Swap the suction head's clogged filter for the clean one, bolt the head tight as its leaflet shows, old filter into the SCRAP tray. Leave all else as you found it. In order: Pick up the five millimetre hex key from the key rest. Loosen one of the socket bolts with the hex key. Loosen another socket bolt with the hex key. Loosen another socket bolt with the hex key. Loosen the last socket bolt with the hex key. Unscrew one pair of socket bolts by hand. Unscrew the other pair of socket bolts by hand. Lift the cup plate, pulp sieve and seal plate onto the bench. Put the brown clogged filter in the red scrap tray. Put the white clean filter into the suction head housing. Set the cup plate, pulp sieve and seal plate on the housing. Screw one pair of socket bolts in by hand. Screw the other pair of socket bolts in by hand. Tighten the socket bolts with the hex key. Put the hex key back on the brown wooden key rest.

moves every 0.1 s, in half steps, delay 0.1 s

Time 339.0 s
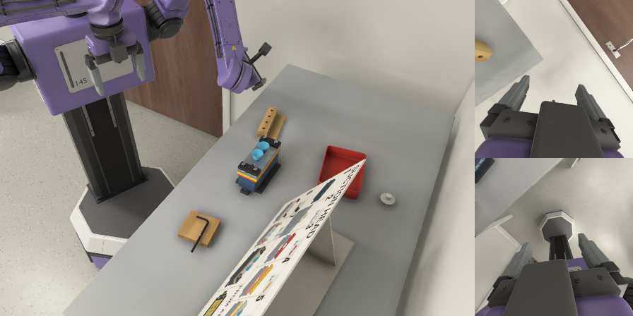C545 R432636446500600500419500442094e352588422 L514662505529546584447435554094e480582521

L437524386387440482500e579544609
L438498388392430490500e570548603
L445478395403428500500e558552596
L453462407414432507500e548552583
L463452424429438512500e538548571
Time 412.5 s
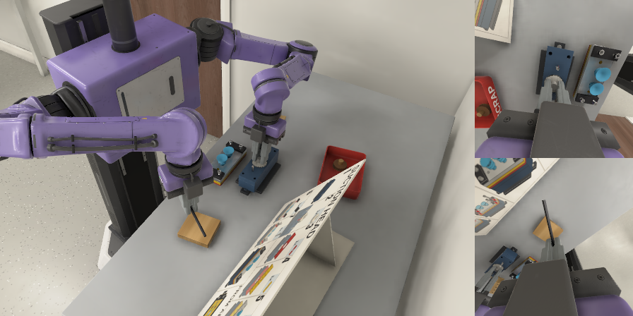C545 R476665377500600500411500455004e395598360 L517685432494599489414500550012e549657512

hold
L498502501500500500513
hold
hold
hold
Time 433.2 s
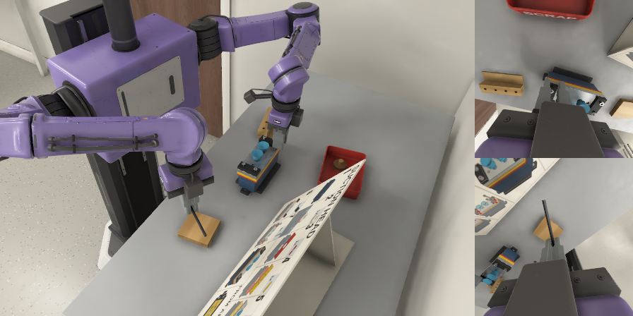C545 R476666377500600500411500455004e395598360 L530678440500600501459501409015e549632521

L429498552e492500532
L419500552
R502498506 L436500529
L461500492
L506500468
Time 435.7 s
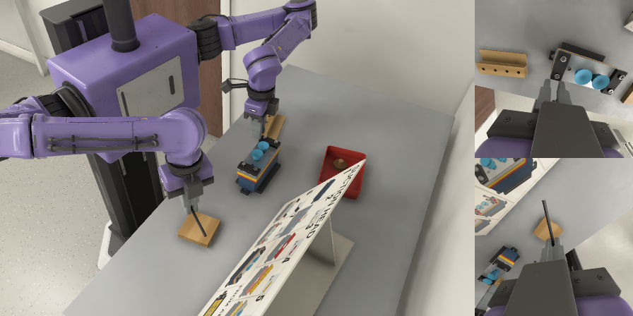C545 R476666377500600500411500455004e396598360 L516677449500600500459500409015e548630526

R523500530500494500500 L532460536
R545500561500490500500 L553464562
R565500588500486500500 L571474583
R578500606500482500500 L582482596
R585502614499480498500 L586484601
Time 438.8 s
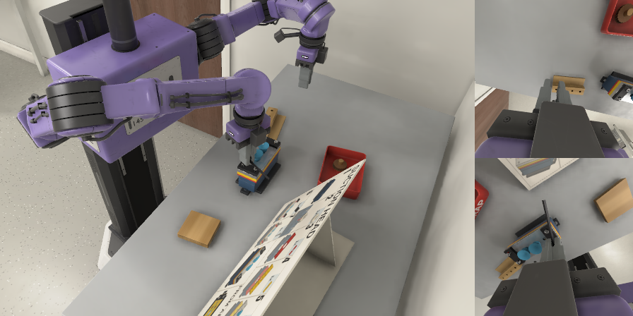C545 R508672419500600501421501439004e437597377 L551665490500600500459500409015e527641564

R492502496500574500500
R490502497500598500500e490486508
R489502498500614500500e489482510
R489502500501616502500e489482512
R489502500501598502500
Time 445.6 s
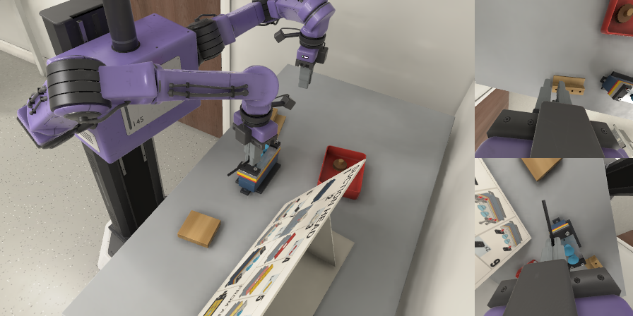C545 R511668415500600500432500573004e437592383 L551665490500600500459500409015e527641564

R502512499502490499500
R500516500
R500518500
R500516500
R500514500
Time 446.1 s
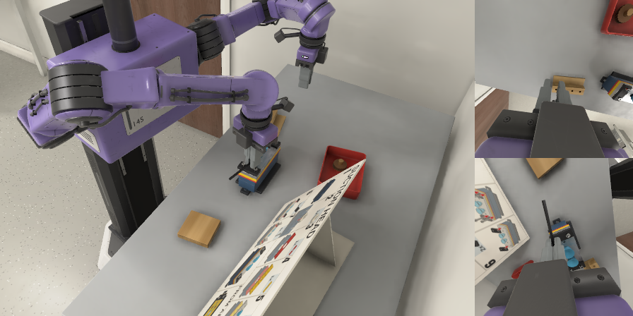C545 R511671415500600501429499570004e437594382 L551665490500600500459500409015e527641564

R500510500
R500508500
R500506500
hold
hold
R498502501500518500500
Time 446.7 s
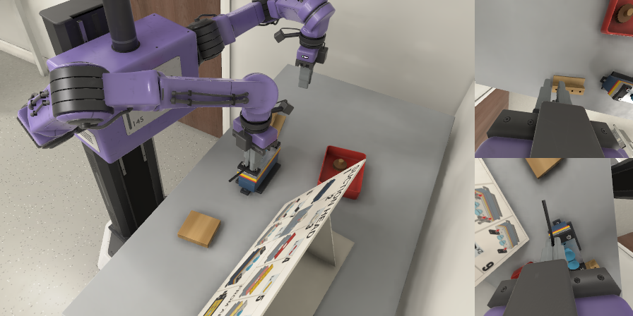C545 R511672415500600501429500570004e438594382 L551665490500600500459500409015e527641564

R497502503500540500500
R496502506500572500500
R496502508500596500500e498482520
R497502510500614500500
R498502511500616500500
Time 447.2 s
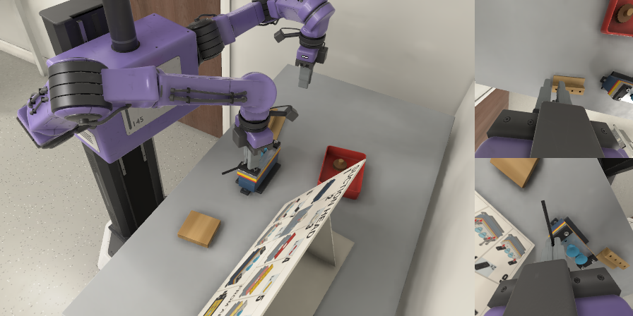C545 R510672416500600501462499592005e437593383 L551665490500600500459500409015e527641564

R499502509500598500500
R501500497500488500500
hold
hold
hold
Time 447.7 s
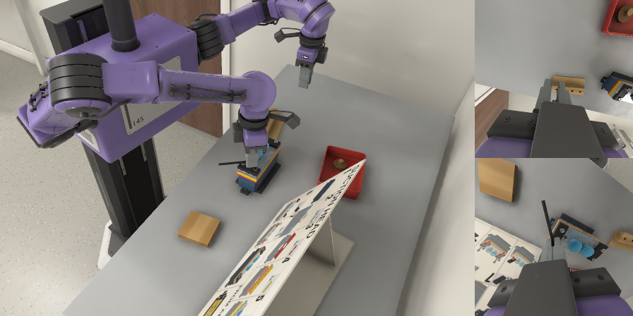C545 R510672417500600501483499599005e437592384 L551665490500600500459500409015e527641564

R500500500
hold
R500494500
R501484502
R503472514
R507466533500498500500e505486526
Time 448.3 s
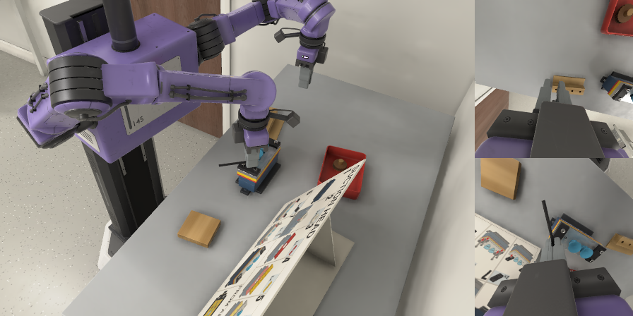C545 R510672417500600501481500598004e437592384 L551665490500600500459500409015e527641564

R517472568500492500500e523490547
R525482601498488501500
R533492624498486501500
R532498629500486500500
R526504603500488500500
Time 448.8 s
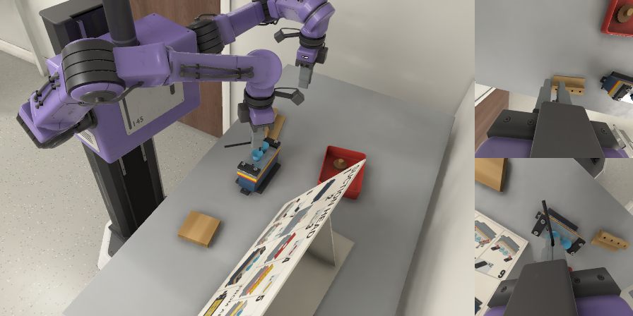C545 R514667431500600500475500597004e442590394 L551665490500600500459500409015e527641564

R516508571
R508510535
R503510514
hold
hold
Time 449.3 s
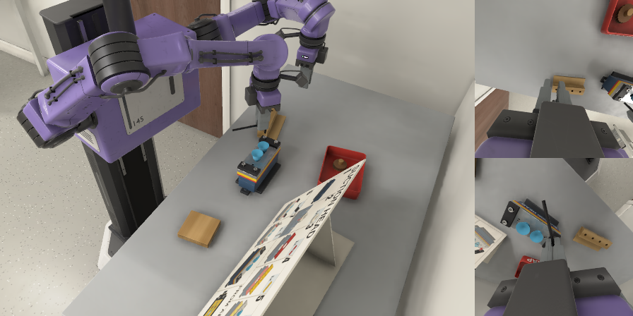C545 R518668446500600499470500596004e449593403 L551665490500600500459500409015e527641564

hold
hold
R499502498502498499500
R499504498
R499510498
R500516500
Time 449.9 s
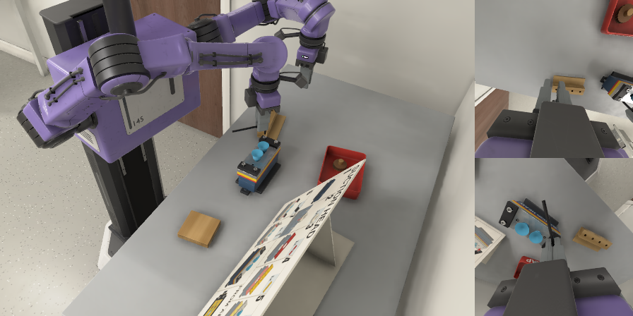C545 R518669446500600500470500595004e449594402 L551665490500600500459500409015e527641564

R500518500
R500518500
R500512500
R500510500
hold
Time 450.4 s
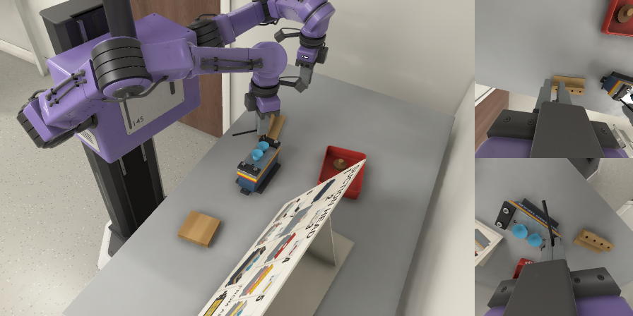C545 R518672446500600500470500595004e450595402 L551665490500600500459500409015e527641564

hold
hold
R499502503500518500500
R499502503500540500500e496492512
R498502507500570500500
R499502509500590500500e499494515
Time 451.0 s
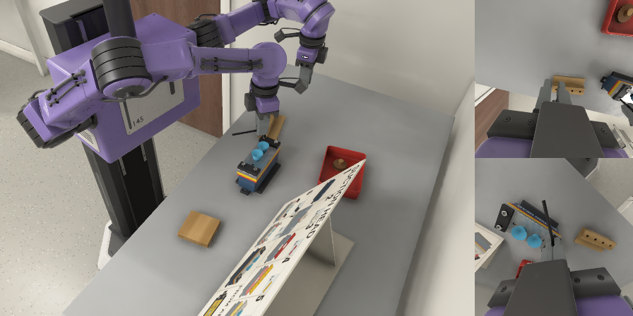C545 R518672446500600500477500597004e450595402 L551665490500600500459500409015e527641564

R501502510500604500500e503500509
R503502509500608500500e507506502
R503502509500610500500e509508501
R505502509500608500500e508510499
R499500498500480500500e498498501
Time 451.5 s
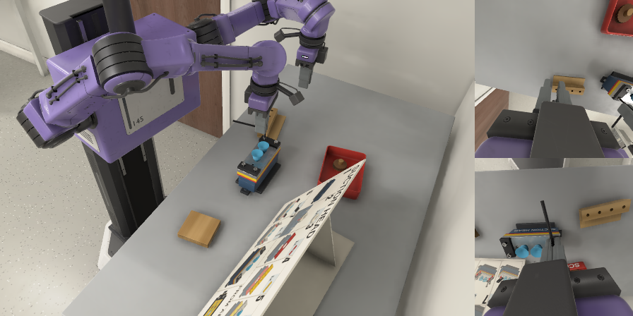C545 R518672448500600500544500590005e450594404 L551665490500600500459500409015e527641564

hold
hold
hold
hold
R500494500
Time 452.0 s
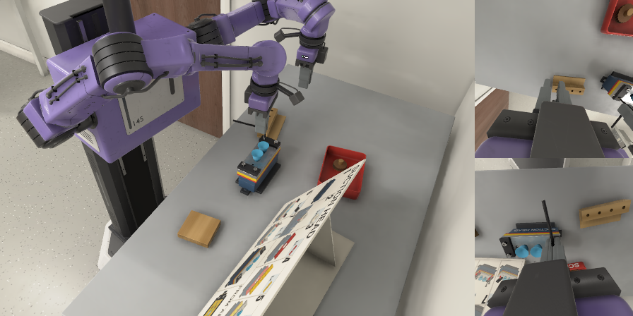C545 R518672448500600500536500593004e450594404 L551665490500600500459500409015e527641564

R500486500
R500470500 L497498497498506501500
R499452496502500499500 L490494489496516501500
R497440484511500494500 L472486468488546502500
R491444467520500491500 L451476445480580503514
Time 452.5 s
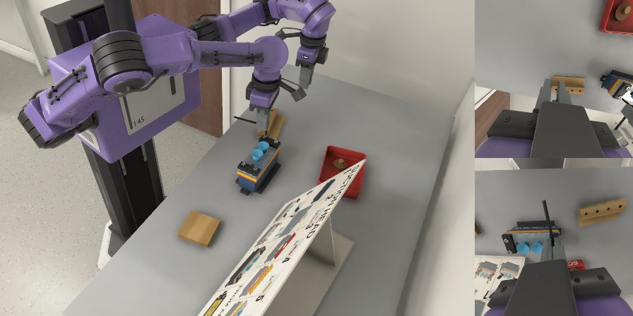C545 R518668447500600501536499593005e449593404 L550665489499600499455499411015e527641564

R489454438539500484500 L437470423470612500500
R489456415555500481500 L428466409465632495500
R488456398564500478500 L421462401458642489500
R484456393568500476500 L416460400454644484500
R484454395567500474500 L416458400452642477500
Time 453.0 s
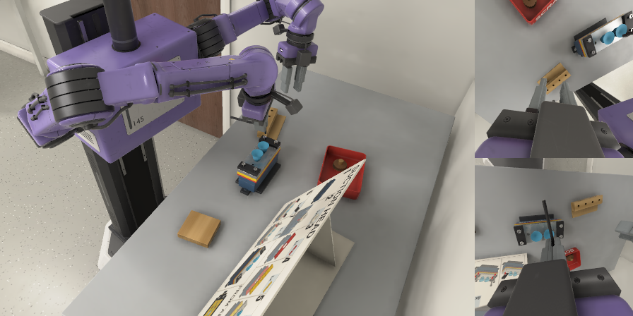C545 R516659435511595528534470589004e437594381 L539659475494598482407488465029e530638561

R487456403564500476500 L419458401449640469500
R496464429551500482500 L419458401444638462500
R507476459536500487500 L419458401442634457500
R514486491519500493500e496520489 L419456403438630450500
R515494507 L420456405436626444500
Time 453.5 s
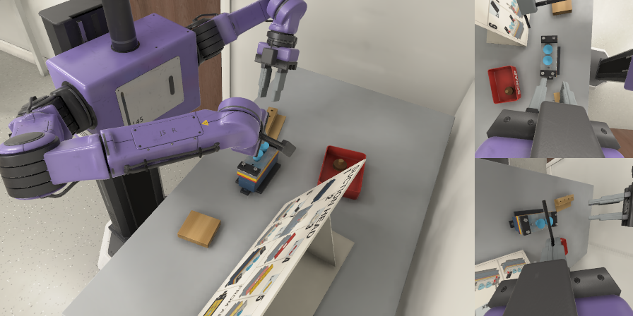C545 R515650417525572565526431567004e421610357 L520650452483589457429519568029e535632555

R510498511 L420456405433622437500e528484452
L421456407434614434500
L434464421443592441500
L449474439455566456500
L468494458472538474500
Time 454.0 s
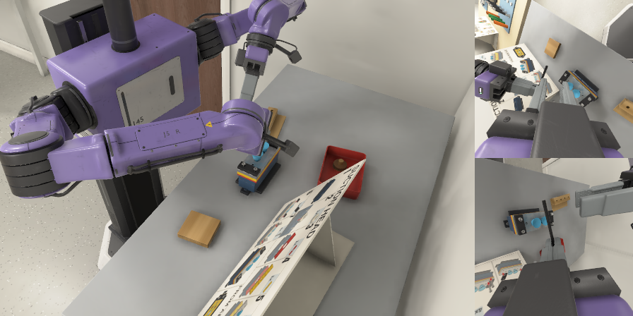C545 R516650418525571566526429566004e422611358 L504642433475575438513566574029e540628545

L479514465
L482534462
L482546455
L484542461
L488530472
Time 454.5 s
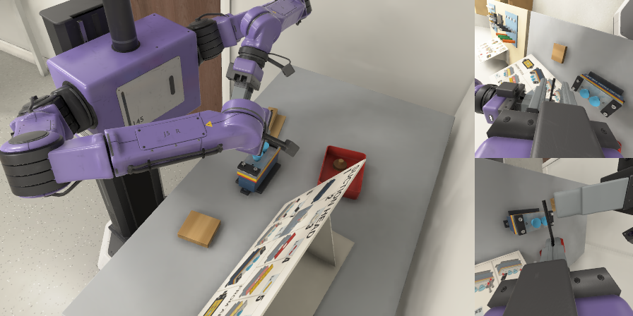C545 R516650419525571566526429566004e422611358 L499646425473571435527571566029e543627538

R500498500
L499504496500500500471
hold
L500500500500500500500
hold
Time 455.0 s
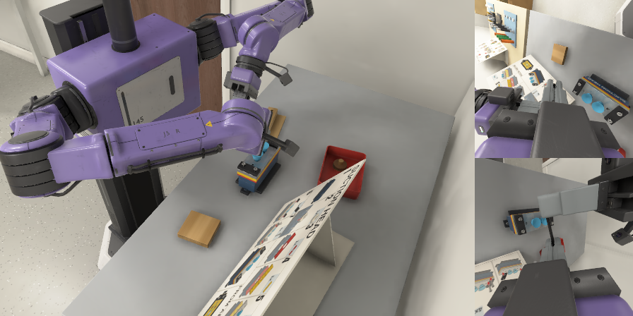C545 R516649418526571566526429566004e422611358 L498649422473571435526571566005e545627534

hold
L500500500
hold
hold
R500500500500500500526
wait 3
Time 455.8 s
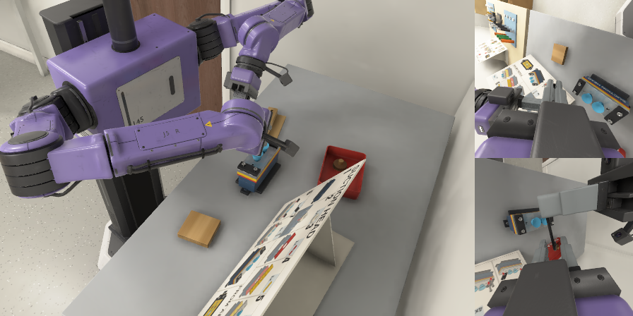C545 R516649418526571566526429566027e422610358 L498649422474571434526571566004e545627534

R498494494
R492482484
R481466464
R464450440
R442446419 L497500499
R418456404 L496502495503498501500
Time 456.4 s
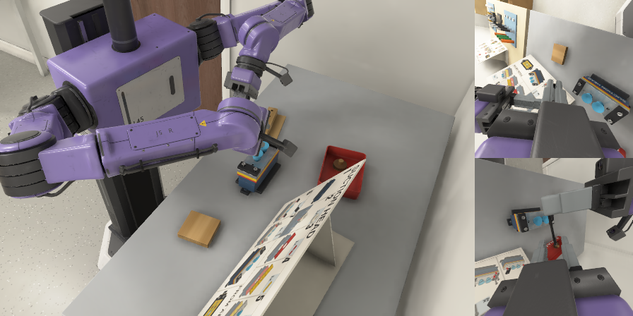C545 R514645414526571566526429566030e418610357 L499649422473571434526571566004e545627534

R398470396501498502529 L491514482511488507500
R386480394 L483530457524474515500e513472423
R382486393 L472550433540458522500e515454378
R382486393 L463564411550444527500e504436342
R379488392 L459572402556432527500e483426324
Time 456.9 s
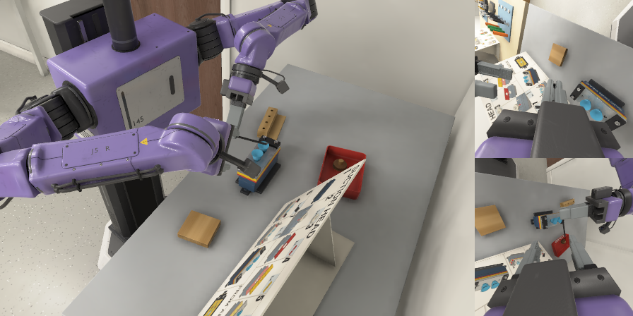C545 R494638393526571566526429566059e397612352 L496653417475576440513564576004e547623524

R380486394 L456576399557424524500e459426315
R380486394 L456576399556420521500e439436320
R381486396 L456574399552418516500e419448325
R380486394 L458574398551418512500e403464331
R382488393 L457572396547416507500e386482337
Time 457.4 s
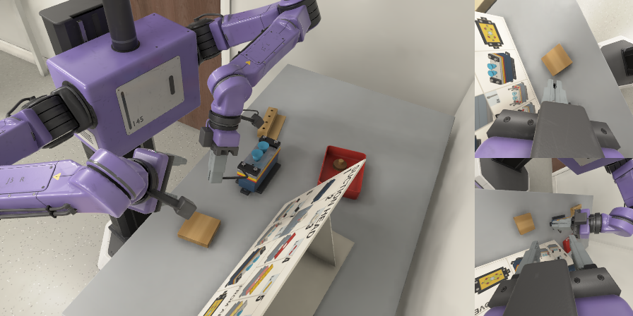C545 R470635370526571566526429566059e377619352 L487669396485592465460527588004e539609487

R383488395 L458572398546414503500e371500344
R383488397 L458572398544414497500e359526352
R396486409500500500500 L461572412536424494500e366546373
R420488428 L468572433527440493500
R450494454 L478566457515462495500
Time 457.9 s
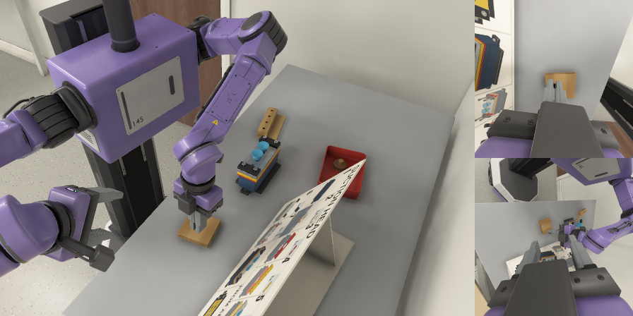C545 R445633349526571566526429566059e365624354 L479684375497600493415501553004e512611455

R476496479 L491556480508480497500
L499542492
L502528499
R501500502 L500516500
hold
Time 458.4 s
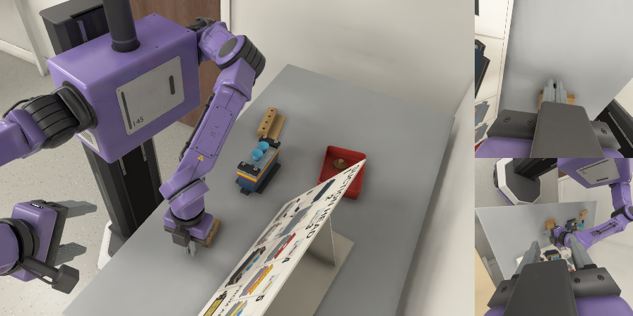C545 R439632343526571566526429566059e364625355 L476695370500600500408500538004e503619446

hold
hold
L500500500500500500517
hold
hold
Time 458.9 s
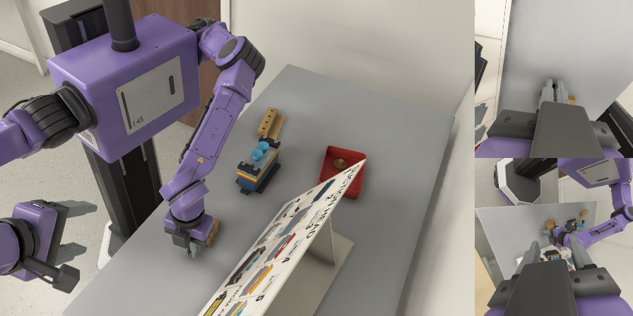C545 R439632343526571566526429566059e364625355 L476696370500600500408500538021e503619446

hold
L501494502
L501486502
L499466503
L495444504
L489420510
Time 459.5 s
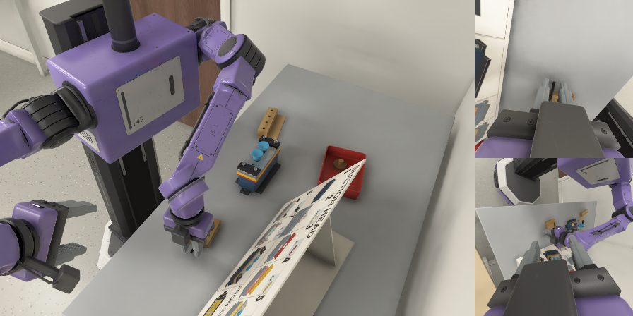C545 R439632343526571566526429566059e364625355 L476693370500600500408500538021e503618446

L479400518e500450523
L471390527500500500538e499444528
L468386530
L469398528
L476420521
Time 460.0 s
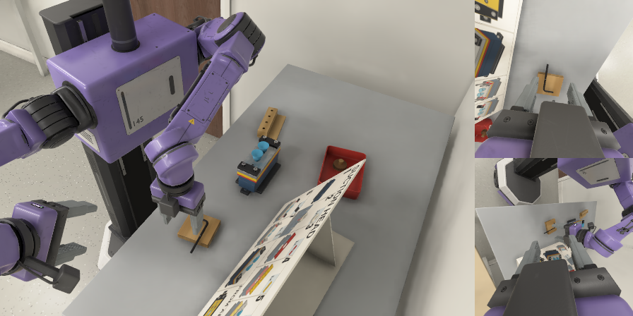C545 R439632343526571566526429566059e364625355 L472675373500600500408500538060e502607451

L484450514
hold
L499492503
L501498502
hold
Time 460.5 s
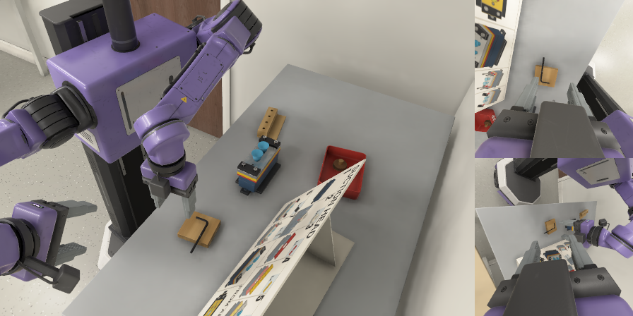C545 R439632343526571566526429566059e364625355 L469664376500600500408500538059e500602454

hold
hold
hold
hold
hold
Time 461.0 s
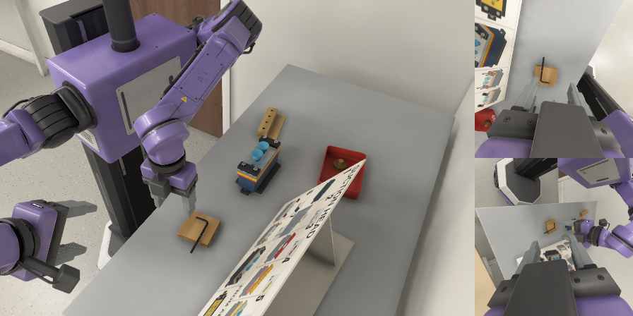C545 R439632343526571566526429566059e364625355 L469664376500600500408500538059e500602454

hold
